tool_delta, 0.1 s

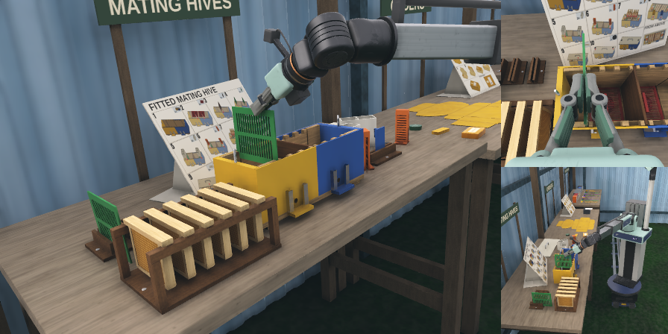R 4 155 870, -56 55 63, 75 0 66, 2. Camera 408, -3 31 95, 100 10 0

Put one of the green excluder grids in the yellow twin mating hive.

R469500520500500500498
